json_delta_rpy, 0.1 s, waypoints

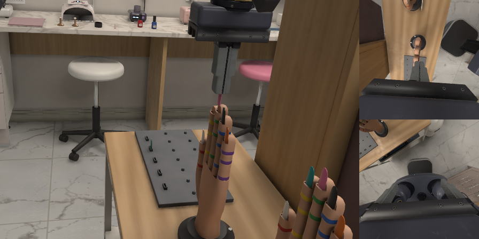R 287 -2 443, 0 0 -100, 0 -100 0, 110. L 529 264 291, 0 0 -100, -91 -42 0, 1. Camera 552 -333 493, -12 90 -41, 98 18 9

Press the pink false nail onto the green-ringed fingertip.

{"right": {"position": {"x": 0.0, "y": 0.3, "z": 0.1}, "rotation": {"roll": 0.0, "pitch": -0.1, "yaw": 0.0}}, "left": {"position": {"x": 1.6, "y": 2.4, "z": -10.0}, "rotation": {"roll": -0.4, "pitch": -0.1, "yaw": -0.5}, "grip": 0.00}}
